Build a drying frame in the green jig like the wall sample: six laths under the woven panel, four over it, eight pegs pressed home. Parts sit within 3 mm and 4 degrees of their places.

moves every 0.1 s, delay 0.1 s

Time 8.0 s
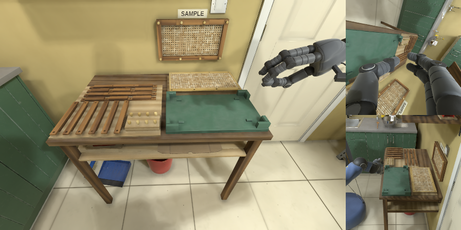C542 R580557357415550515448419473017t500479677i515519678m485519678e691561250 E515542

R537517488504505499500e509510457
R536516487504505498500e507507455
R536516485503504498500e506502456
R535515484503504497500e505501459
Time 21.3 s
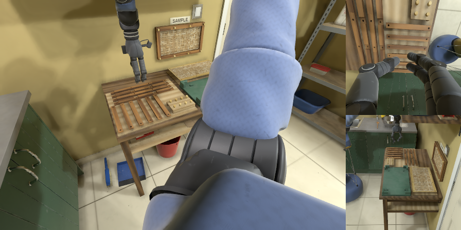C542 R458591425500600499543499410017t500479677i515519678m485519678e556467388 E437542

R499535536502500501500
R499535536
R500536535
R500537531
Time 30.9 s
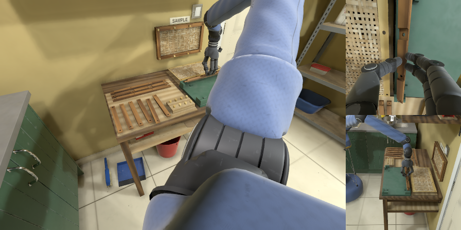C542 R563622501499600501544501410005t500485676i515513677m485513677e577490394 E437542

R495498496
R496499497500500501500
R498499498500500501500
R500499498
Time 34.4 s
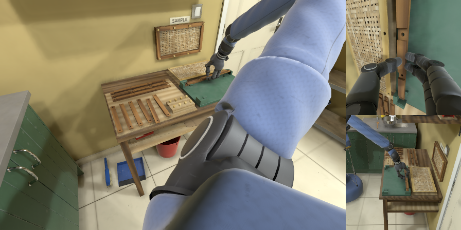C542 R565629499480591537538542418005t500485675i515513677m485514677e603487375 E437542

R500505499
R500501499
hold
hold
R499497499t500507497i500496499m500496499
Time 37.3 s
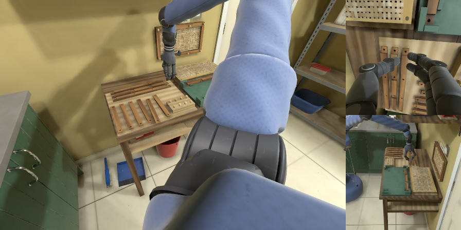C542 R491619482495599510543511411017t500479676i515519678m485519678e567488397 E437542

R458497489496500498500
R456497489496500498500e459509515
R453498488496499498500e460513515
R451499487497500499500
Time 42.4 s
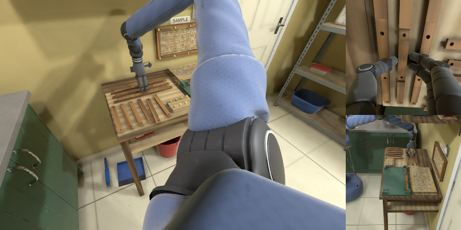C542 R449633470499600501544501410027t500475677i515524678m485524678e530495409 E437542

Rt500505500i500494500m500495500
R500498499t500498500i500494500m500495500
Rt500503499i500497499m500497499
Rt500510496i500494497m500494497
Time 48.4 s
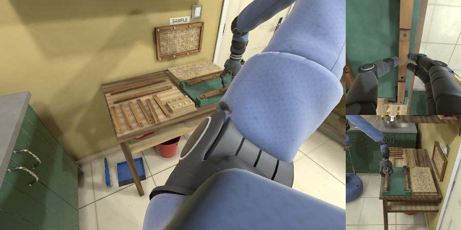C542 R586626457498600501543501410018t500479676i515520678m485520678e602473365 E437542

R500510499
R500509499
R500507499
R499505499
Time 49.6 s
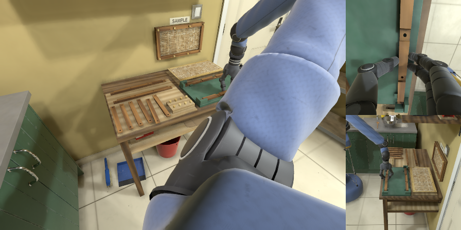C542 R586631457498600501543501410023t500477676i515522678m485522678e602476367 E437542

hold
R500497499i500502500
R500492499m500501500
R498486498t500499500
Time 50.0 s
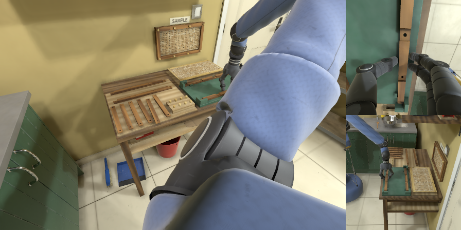C542 R586630457499600501543501410027t500475677i515524678m485524678e602475366 E437542

R492479496
R485475495500502500500
R474477492500506500500
R464484490500510500500
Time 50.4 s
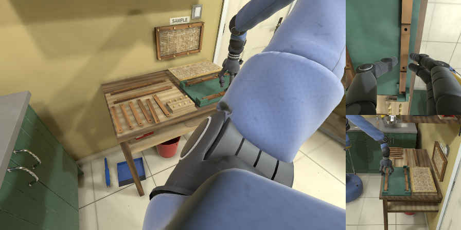C542 R579621455499600501539502408028t500474677i515525678m485525678e601470363 E437542

R461491490500514500500
R460496489499517500500
R462498490499517501500
R465498491500517501500
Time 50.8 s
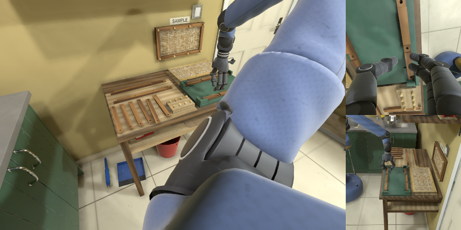C542 R564619452499600501520501402028t500474677i515525678m485525678e601470363 E437542

R467499490500518500500e503515510
R469499490499518500500
R470499492499518500500
R471498492500518500500
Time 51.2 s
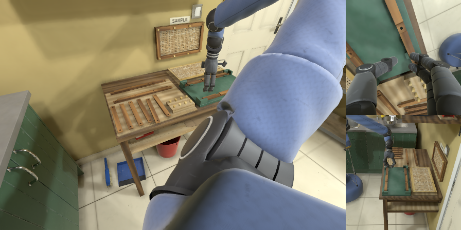C542 R550619448499600501493501400028t500474677i515525678m485525678e602474366 E437542

R471499491500517500500
R472498492500517501500
R472499492500518501500
R472499491499518500500
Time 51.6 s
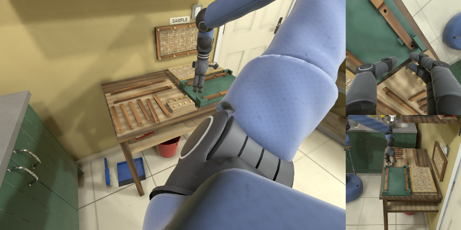C542 R536619445499600502463501407028t500474677i515525678m485525678e602480371 E437542

R472499492499517500500
R472499492500517500500
R471498491500518500500
R470498490500518500500
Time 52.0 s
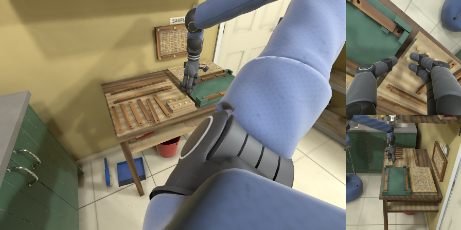C542 R523619442499600501440501420028t500474677i515525678m485525678e600485376 E437542

R469499490500518500500
R467499490499517500500
R464499490499517501500
R461499489500517501500
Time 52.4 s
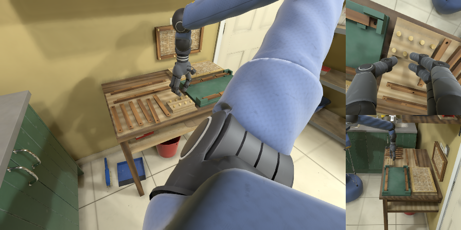C542 R509619438499600501421500439028t500474677i515525678m485525678e596492384 E437542

R458499487500515500500
R455500487500512500500
R456506488500508500500
R463512489500504500500
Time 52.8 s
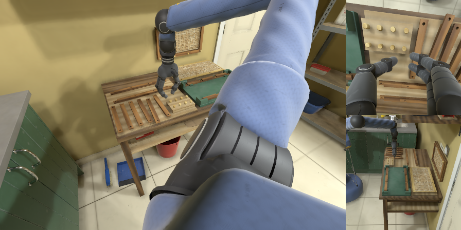C542 R490620433499600501411500455028t500474677i515525678m485525678e588504395 E437542

R474515491e481517517
R485515495e483498508
R493510497e489489502
R498505498500500501500e494491500
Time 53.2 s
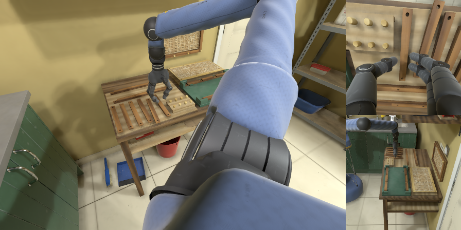C542 R482627431500600501410500456028t500474677i515525678m485525678e580505400 E437542

R500501498e498495499
hold
hold
hold
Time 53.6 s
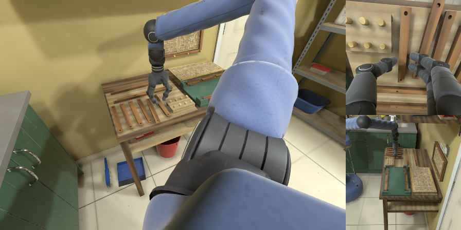C542 R482628431499600501410500456028t500474677i515525678m485525678e579503400 E437542

hold
hold
hold
R501498498
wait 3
R501505500
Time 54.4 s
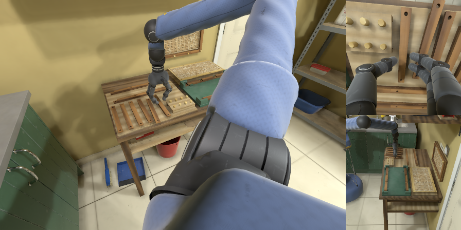C542 R482628431499600501410499456028t500474677i515525678m485525678e580503399 E437542

R501512500
R501514500500500499500
R501512500
R500506499
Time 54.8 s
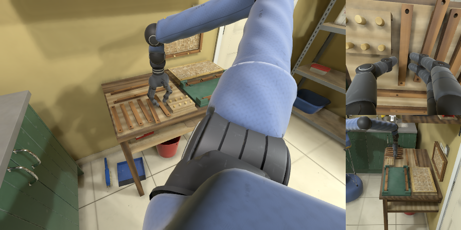C542 R482633431500600500410500456028t500474677i515525678m485525678e579507401 E437542

R500501498
hold
hold
R500499499
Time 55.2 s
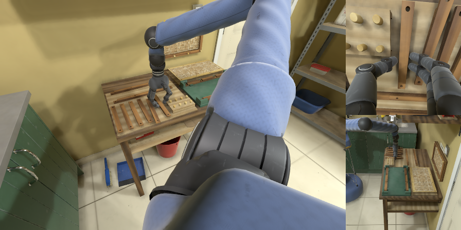C542 R482634431500600501410500456028t500474677i515524678m485524678e579508402 E437542

R500500499
hold
Rm500501500
Ri500501500
hold
Rt500504500i500496500m500496500
Rt500505500
Ri500495500m500496500
Rt500505500i500495500m500495500
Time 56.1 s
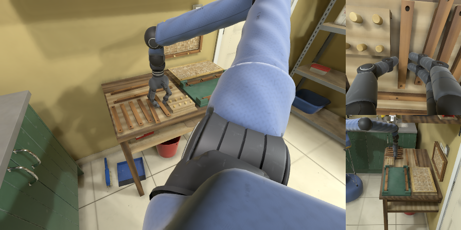C542 R482634431500600501410500456023t500477677i515522678m485522678e579508402 E437542

Rt500501500i500499500m500499500
Rt500506498i500496499m500496499
Rt500512495i500492497m500492497
Rt500515494i500489496m500490496
Rm500490496
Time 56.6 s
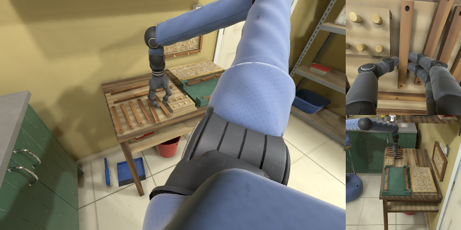C542 R482634431500600501410500456019t500479676i515521678m485520678e579508402 E437542

Rt500514495i500489496m500489496
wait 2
R501493499
R501486499
R503476500
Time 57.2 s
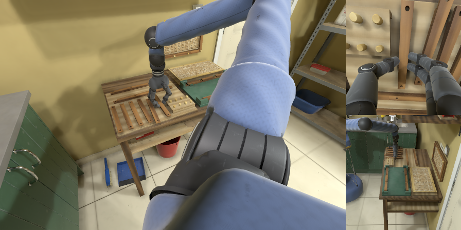C542 R482633431500600501410500456019t500479676i515520678m485520678e579506401 E437542

R507469503
R517468509
R526474514
R534484520
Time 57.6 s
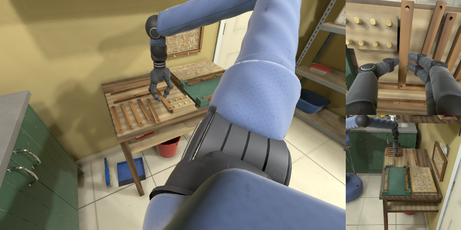C542 R486623434500600501410500456019t500479676i515520678m485520678e582499397 E437542

R540491524
R543496526
R545497527
R545498527
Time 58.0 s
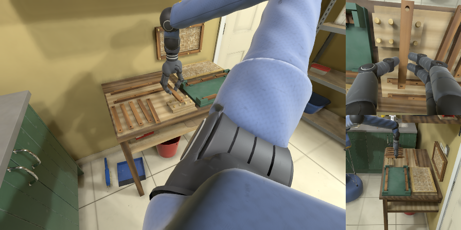C542 R502618444500600500410500456019t500479676i515520678m485520678e589492389 E437542

R545498526
R543500525
R540502523
R531506518
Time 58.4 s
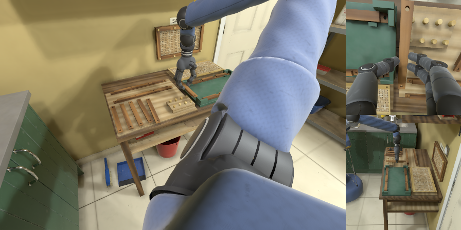C542 R524619457500600500410500456019t500479676i515520678m485520678e594488383 E437542

R521508512
R511506506
R505503501
hold
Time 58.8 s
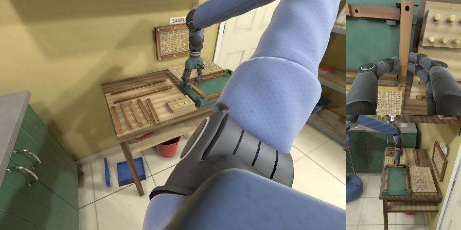C542 R532622462500600500410500456019t500479676i515520678m485520678e595489383 E437542

hold
hold
hold
hold
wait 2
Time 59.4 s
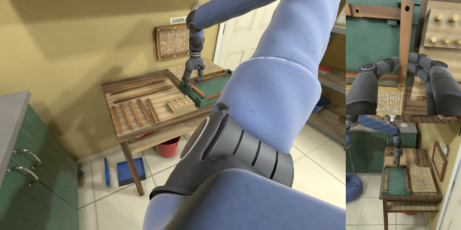C542 R532623462500600501410500456019t500479676i515520678m485520678e595489383 E437542

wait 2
R501503499499500502500
R501508500
R501511500499500502500
R500511499
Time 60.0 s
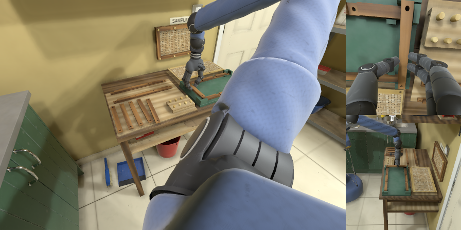C542 R532625462498600499410498456019t500479676i515520678m485520678e595490383 E437542

R500510498
R500509498
R500508499
R500507499
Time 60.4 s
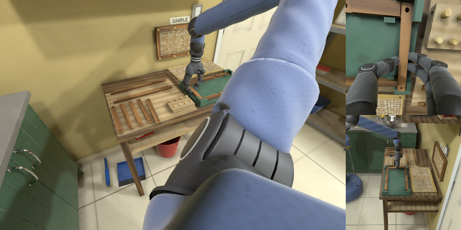C542 R532630462497600499410497456018t500479676i515520678m485520677e596493385 E437542

hold
R500500499
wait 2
R500499499t500507498i500494499m500495499
R500498499t500499500i500499500m500499500
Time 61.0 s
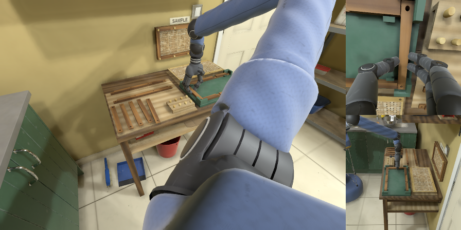C542 R532632462498600499410497456018t500479676i515520678m485520678e595494386 E437542

Rt500498500i500501500m500501500
Rt500497500i500503500m500503500
hold
hold
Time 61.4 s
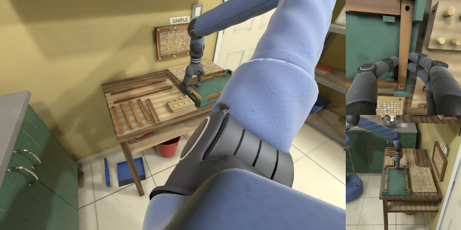C542 R532631462498600499410497456023t500477676i515522678m485522678e595494385 E437542

hold
R500493499t500498500
R499487498
R495478495i500501500m500501500
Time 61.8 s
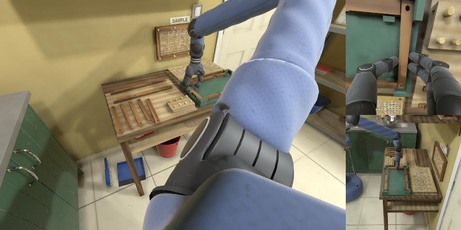C542 R532630462497600499410497456026t500475676i515524678m485524678e595493384 E437542

R490473491
R481475485e496491498
R472482478
R465490474500500499500t500499501
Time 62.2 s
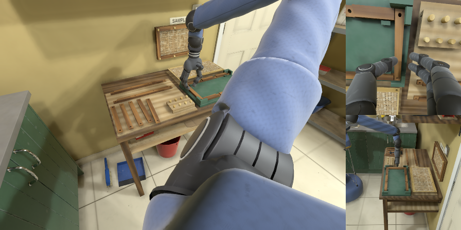C542 R526621457497600500410497456028t500474676i515525678m485524678e595488383 E437542

R462496472
R460498470
R460498469500500500500
R459498469
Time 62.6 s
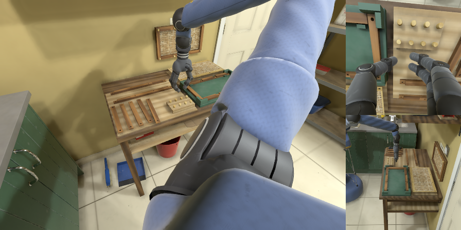C542 R509619446499600500410499456029t500473677i515525678m485525678e592491386 E437542

R459499470
R459498470500500500500
R459499470e481516518
R459499469
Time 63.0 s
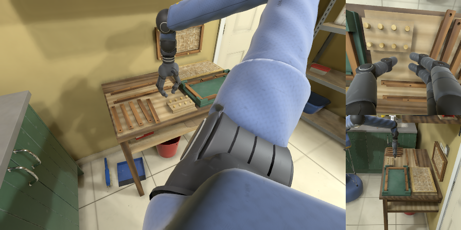C542 R493619435499600501410499456029t500473677i515525678m485525678e587496392 E437542

R461498470
R465498474500500500500e479519519
R470499477e480520518
R472499479
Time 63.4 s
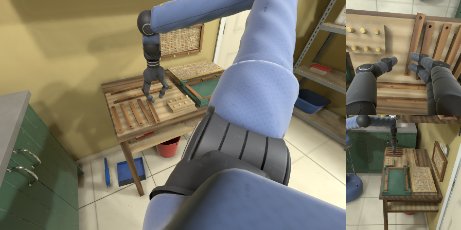C542 R476619423500600501410500456029t500473677i515525678m485525678e578502400 E437542

R472499479e475493507
R472498479e468472500
R472500479e467474500
R472506478
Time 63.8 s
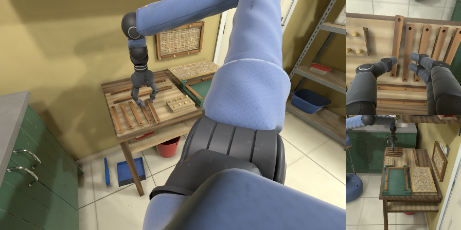C542 R462619413501600501410501456029t500473677i515525678m485525678e561494403 E437542

R475513480
R482515487
R490514493
R496509496
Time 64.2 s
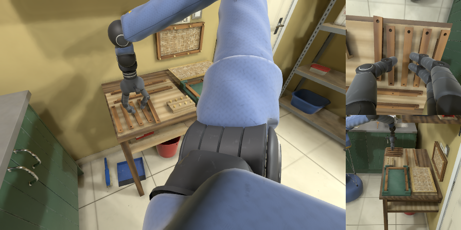C542 R453625407501600501410501456029t500473677i515525678m485525678e551492405 E437542

R500504498
hold
hold
hold
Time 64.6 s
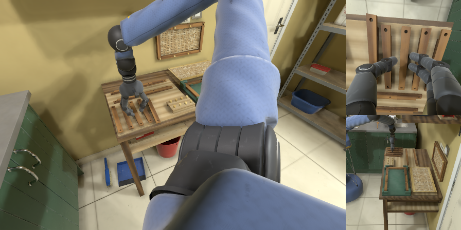C542 R452628406500600501410500456029t500473677i515525678m485525678e550494406 E437542

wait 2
R499502499
R499506499
R499510499
R499511499
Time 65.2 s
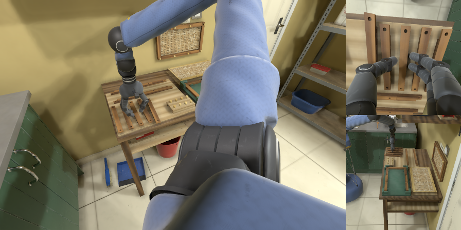C542 R451629406500600500410500456029t500473677i515525678m485525678e549494407 E437542

R500510499501501500500
R500506499
R500502498500500500500
hold
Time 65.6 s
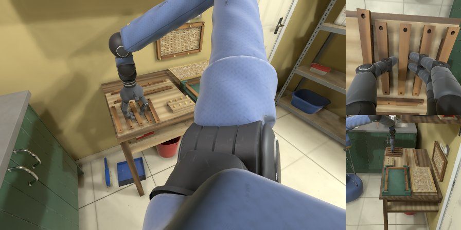C542 R451634406500600501410500457029t500473677i515525678m485525678e547496408 E437542

Rm500501500
hold
hold
R500499499
R500500499
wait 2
Rt500503500i500498500m500499500
Rt500506500i500495500m500495500
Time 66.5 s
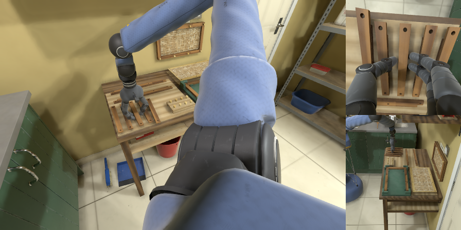C542 R451634406500600501410500457028t500473677i515524678m485525678e546496408 E437542

hold
Rt500506500i500495500m500495500
Rt500502499i500499500m500499500
Rt500508497i500495498m500496498
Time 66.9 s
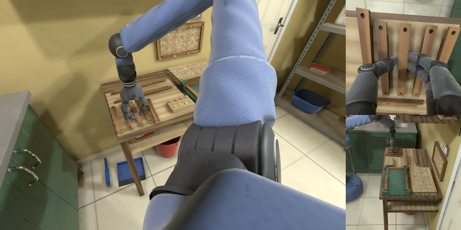C542 R451634406500600501410501457022t500477677i515521678m485521678e546496408 E437542

Rt500513495i500491497m500492497
Rt500516494i500489496m500489496
hold
Ri500489496m500489496
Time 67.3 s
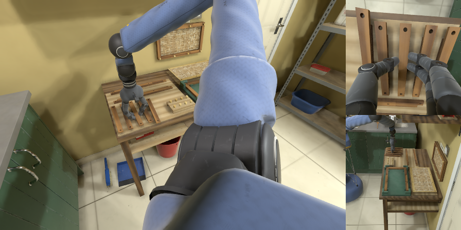C542 R451635406500600501410500457019t500479676i515520678m485520678e546496408 E437542

hold
hold
R501493499
R501486499
R504476500
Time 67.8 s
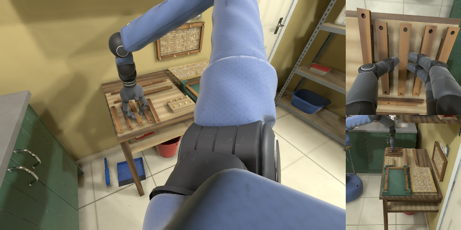C542 R451632406500600501410500456019t500479676i515520678m485520678e548495407 E437542

R508469502
R517470507
R525476513e536515497
R530485516e537519497
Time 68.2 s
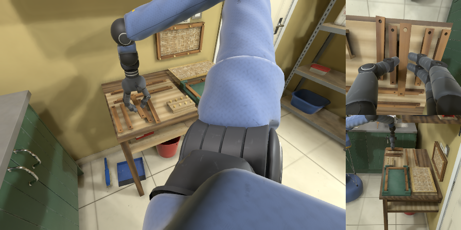C542 R458620410499600501410500456019t500479676i515520678m485520678e560496405 E437542

R531493516e528500491
R533496516e518476482
R538496519e516464476
R543496522e523475477
